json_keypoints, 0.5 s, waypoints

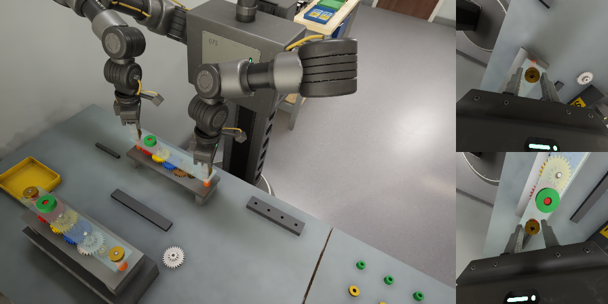R 447 -137 135, 0 0 -100, 76 65 0, 37. L 442 133 135, 0 1 -100, 94 35 0, 37. Base. Camera 880 427 774, -60 -32 -73, -53 84 7
{"right": {"points": [446.7, -137.5, 255.5, 425.5, -155.4, 135.4, 468.6, -118.8, 135.6]}, "left": {"points": [441.5, 132.1, 254.8, 468.3, 142.6, 134.9, 415.1, 122.9, 134.7]}, "base": [0.0, 0.0, 0.000]}

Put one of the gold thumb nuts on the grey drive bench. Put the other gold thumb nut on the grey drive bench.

{"right": {"points": [446.0, -137.4, 254.9, 421.4, -124.0, 134.8, 471.5, -150.3, 134.9]}, "left": {"points": [442.4, 133.0, 254.3, 461.1, 111.5, 134.4, 423.4, 153.9, 134.3]}}
